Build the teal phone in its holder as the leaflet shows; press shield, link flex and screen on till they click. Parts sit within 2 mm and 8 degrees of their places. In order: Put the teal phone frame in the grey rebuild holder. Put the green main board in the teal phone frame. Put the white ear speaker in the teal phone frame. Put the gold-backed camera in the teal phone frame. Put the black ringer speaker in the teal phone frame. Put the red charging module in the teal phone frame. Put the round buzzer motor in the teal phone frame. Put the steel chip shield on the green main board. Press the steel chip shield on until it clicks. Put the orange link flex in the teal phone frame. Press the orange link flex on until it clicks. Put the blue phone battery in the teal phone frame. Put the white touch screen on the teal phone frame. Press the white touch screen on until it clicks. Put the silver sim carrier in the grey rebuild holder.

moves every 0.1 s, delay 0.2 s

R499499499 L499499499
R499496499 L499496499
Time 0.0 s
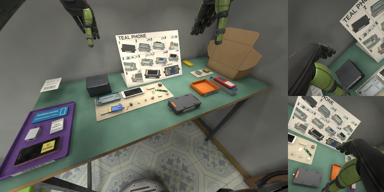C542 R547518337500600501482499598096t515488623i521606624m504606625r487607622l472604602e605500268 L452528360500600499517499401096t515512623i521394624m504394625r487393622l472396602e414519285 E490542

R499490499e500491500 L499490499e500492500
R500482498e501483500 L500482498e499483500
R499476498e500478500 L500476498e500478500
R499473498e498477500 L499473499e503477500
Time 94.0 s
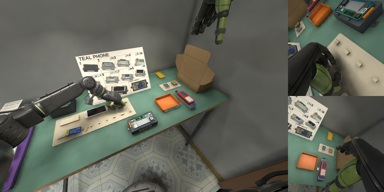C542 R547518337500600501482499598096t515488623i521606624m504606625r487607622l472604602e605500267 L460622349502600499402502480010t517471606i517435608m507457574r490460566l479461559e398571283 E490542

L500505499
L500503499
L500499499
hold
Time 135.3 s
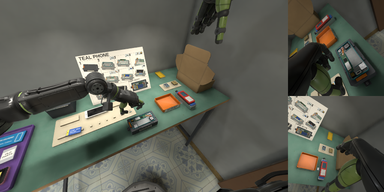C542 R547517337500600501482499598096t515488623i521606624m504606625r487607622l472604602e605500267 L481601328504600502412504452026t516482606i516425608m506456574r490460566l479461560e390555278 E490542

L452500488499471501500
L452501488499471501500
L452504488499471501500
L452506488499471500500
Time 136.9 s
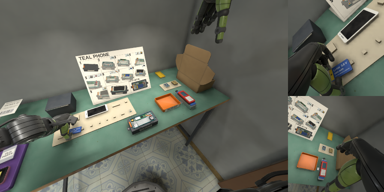C542 R547517337500600501482499598096t515488623i521606624m504606625r487607622l472604602e605500268 L414617312500600500532500405026t516482606i516425608m506456574r490460566l479461560e368559233 E490542

hold
hold
L501499500
L502499500
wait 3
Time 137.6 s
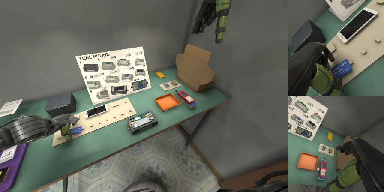C542 R547517337500600501482499598096t515488623i521606624m504606625r487607622l472604602e605500268 L415617312500600500532500405026t516482606i516425608m506456574r490460566l479461560e368559234 E490542

L501504500500499500500
L501508501500498500500
L500508501
L500506500
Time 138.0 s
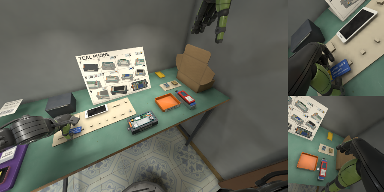C542 R547517337500600501482499598096t515488623i521606624m504606625r487607622l472604602e605500268 L415619312500600500533500406026t516482606i516425608m506456574r490460566l479461560e369559235 E490542

L500503500
L500501500
hold
hold
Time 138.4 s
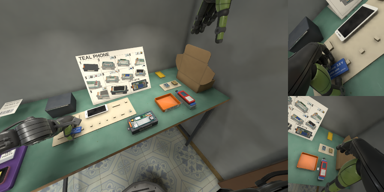C542 R547517337500600501482499598096t515488623i521606624m504606625r487607622l472604602e605500268 L415621312500600500533500406026t516482606i516425608m506456574r490460566l479461560e369560235 E490542

hold
Lt501495500i501505500
hold
Li501505500
Li500505500
Li500505500
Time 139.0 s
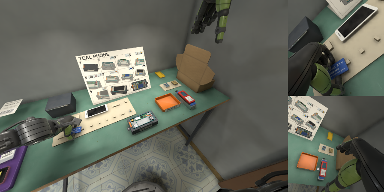C542 R547517337500600501482499598096t515488623i521606624m504606625r487607622l472604602e605500268 L415621312500600500533500406020t517478606i517429608m506456574r490460566l479461560e369560235 E490542

Lt500498500i500505500
Lt499501500i500501500
Lt500498499i501502498m500500499r500500499l500500499
Lt500497499i501503498m500500497r500500497l500500497
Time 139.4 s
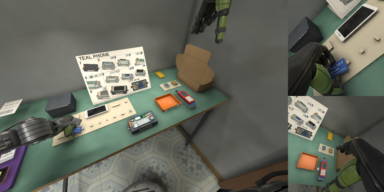C542 R547517337500600501482499598096t515488623i521606624m504606625r487607622l472604602e605500268 L415621312500600500533500406017t517477607i517433608m506456574r490460566l479461560e369560235 E490542

Lt501495499i501504499l501500497
Li500505499m500500497r500500497
Lt500497499m500500497r500500497l501499497
Lm500500497
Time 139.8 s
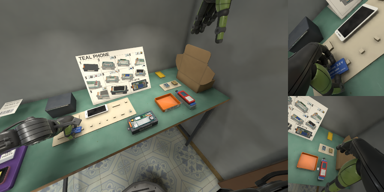C542 R547517337500600501482499598096t515488623i521606624m504606625r487607622l472604602e605500268 L415621312500600500533500406016t517476607i518433608m506456571r490460563l479461557e369560235 E490542

L500500499m500500497r500500497l500500498
Lm500500497r500500497l500500498
L501495499
L502486499m500499498r499499498l500499499
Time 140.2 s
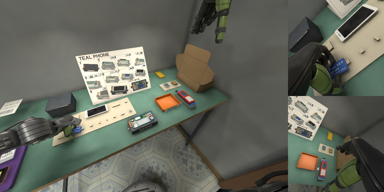C542 R547517337500600501482499598096t515488623i521606624m504606625r487607622l472604602e605500268 L415621312500600500533500406016t517475607i517433608m506456567r491460560l479460554e369560235 E490542

L511478501
L526475503500499500500e505492526
L542477505499498500500e510491545
L553481507499498500500r500498499l500499499
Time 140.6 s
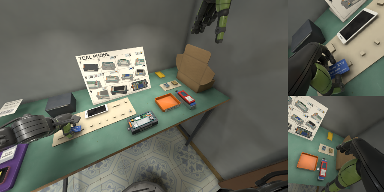C542 R547517337500600501482499598096t515488623i521606624m504606625r487607622l472604602e605500268 L418615313500600500534500406016t517475607i517433608m506455565r490459558l479460553e370558240 E490542

L559485508500498500500
L561488508500497499500
L562491507500497499500e547496564
L562493506500498500500e552495558
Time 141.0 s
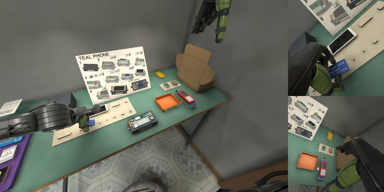C542 R547517337500600501482499598096t515488623i521606624m504606625r487607622l472604602e605500268 L441607316500600499537499407016t517475607i517433608m506455565r490458557l478459552e381556268 E490542

L562494507500498500500e557492551
L563496506499498499500e561479543
L562499506500498499500e563473534
L561502506500498499500e563476526
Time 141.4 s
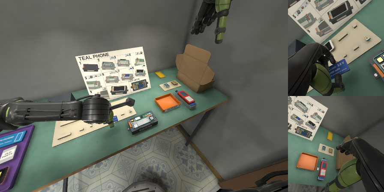C542 R547517337500600501482499598096t515488623i521606624m504606625r487607622l472604602e605500267 L469605320500600499541499409016t517475607i517433608m506455565r490457557l478459552e406551291 E490542

L555506506500498499500e559489519
L545509505e549501513
L530513502500499500500
L515513501
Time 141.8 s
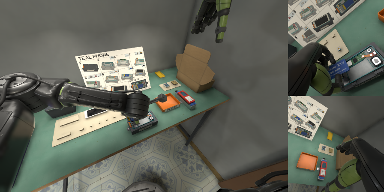C542 R547517337500600501482499598096t515488623i521606624m504606625r487607622l472604602e605500267 L494607323501600498544498410016t517475607i517433608m506455565r490457557l478459552e431545300 E490542

L505510500
hold
L500500499
hold
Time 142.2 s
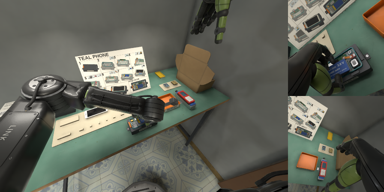C542 R547517337500600501482499598096t515488623i521606624m504606625r487607622l472604602e605500267 L500612324500600498545498411016t517475607i517433608m506455565r490457557l478459552e436548301 E490542

L499499499
hold
hold
L497499498
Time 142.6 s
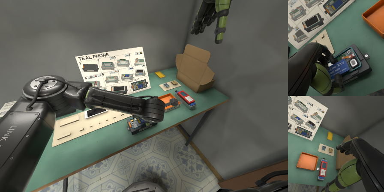C542 R547517337500600501482499598096t515488623i521606624m504606625r487607622l472604602e605500267 L500612324501600498545498411016t517475607i517433608m506455565r490457557l478459552e436549301 E490542

hold
hold
hold
L499499499501500497500
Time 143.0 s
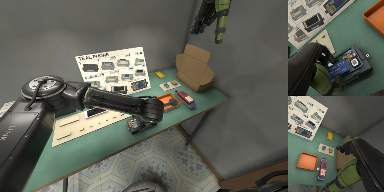C542 R547517337500600501482499598096t515488623i521606624m504606625r487607622l472604602e605500267 L500612324501600498545498411016t517475607i517433608m506455565r490457557l478459552e435549301 E490542

L499500498504499490500
L498501497505499488500
L498501498502500493500
L499501499
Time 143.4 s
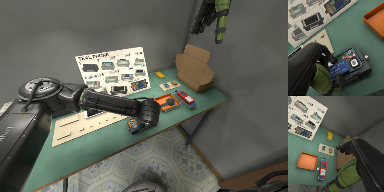C542 R547517337500600501482499598096t515488623i521606624m504606625r487607622l472604602e605500267 L500613323512599503545497411016t517475607i517433608m506455565r490457557l478459552e430551300 E490542

L500501499
L500502499
L499502499
L499502499
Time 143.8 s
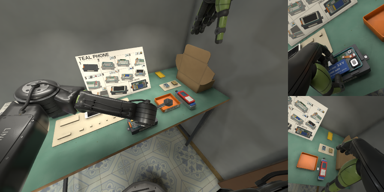C542 R547518337500600501482499598096t515488623i521606624m504606625r487607622l472604602e605500267 L500614323513599503545496411016t517475607i517433608m506455565r490457557l478459552e430552300 E490542

hold
hold
hold
hold
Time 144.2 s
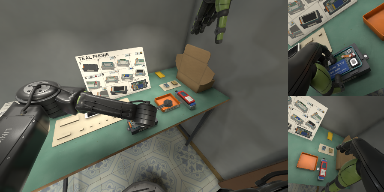C542 R547517337500600501482499598096t515488623i521606624m504606625r487607622l472604602e605500267 L500615323513599503545496411016t517475607i517433608m506455565r490457557l478459552e430552300 E490542

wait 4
L499499499501501500500
hold
L499500499
hold
hold
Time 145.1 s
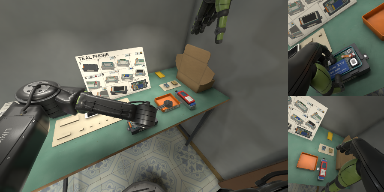C542 R547517337500600501482499598096t515488623i521606624m504606625r487607622l472604602e605500267 L500615323513599503544497410016t517475607i517433608m506455565r490457557l478459552e430552300 E490542

L500500499
hold
L499499499
hold
